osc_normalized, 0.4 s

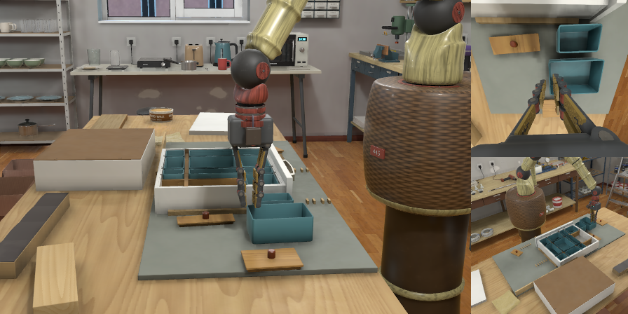R 669 171 107, -1 0 -100, -96 27 1, 16. Base. Camera 1141 1200 509, -38 -89 -27, -92 39 0

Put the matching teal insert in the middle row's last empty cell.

[-0.001, -0.006, -0.055, -0.001, 0.001, -0.014, 0.76, 0.000, 0.000, 0.000]
